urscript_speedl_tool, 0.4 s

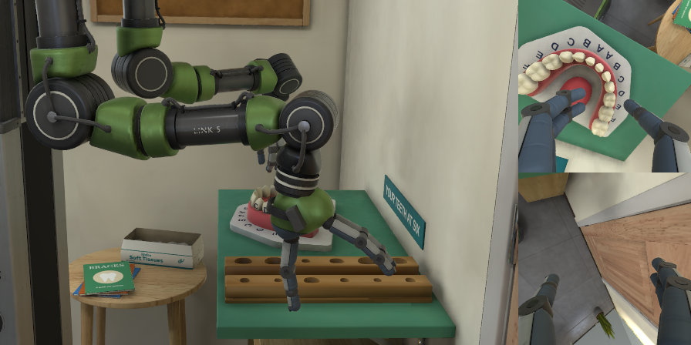R 121 412 923, 49 87 -11, 85 -50 -18, 126, tips 0 -75 146, 12 74 147, -12 74 147. L 30 439 1693, 0 100 0, -40 0 92, 54, tips 0 36 145, 12 -35 146, -12 -35 147. Base. Camera 581, 1 27 96, 100 -2 0

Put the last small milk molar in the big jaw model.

speedl(in_tool([0.000, 0.000, 0.000, 0.00, 0.00, 0.00]), a=5) # right
rq_move(0) # right
set_thumb([0.000, 0.000, 0.000]) # right
set_index([0.000, 0.000, 0.000]) # right
set_middle([0.000, 0.000, 0.000]) # right
speedl(in_tool([0.000, 0.000, 0.001, 0.00, 0.00, 0.00]), a=5) # left
rq_move(144) # left
set_thumb([0.000, 0.000, 0.000]) # left
set_index([0.000, 0.000, 0.000]) # left
set_middle([0.000, 0.000, 0.000]) # left
set_base([0.000, 0.000, 0.000])
